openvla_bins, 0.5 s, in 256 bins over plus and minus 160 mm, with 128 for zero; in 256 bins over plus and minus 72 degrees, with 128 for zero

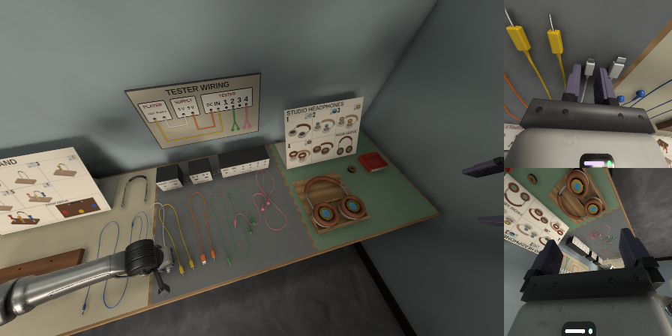R 480 56 347, -16 37 91, -20 90 -40, 94. L -321 357 626, 0 58 81, -91 34 -25, 25. Base. Head 0 54. Camera 736, 0 -58 -81

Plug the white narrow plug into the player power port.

128 128 128 128 128 128 255 128 134 137 128 128 128 67 128 128 128 128 128
